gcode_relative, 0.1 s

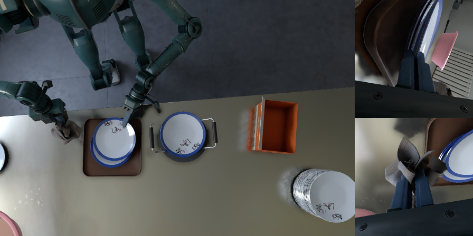R 461 -210 961, 31 -3 -95, 7 100 -1, 7. L 522 7 844, 64 -66 -39, 26 -29 92, 3. Base. Camera 716 199 2000, -13 2 -99, 29 96 -2

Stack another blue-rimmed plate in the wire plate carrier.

T1 G91 G1 X0.0 Y0.0 Z0.0 A0.0 B0.0 C0.0 S6.0
T2 G91 G1 X0.2 Y0.3 Z9.3 A-0.8 B-0.8 C0.0 S0.3
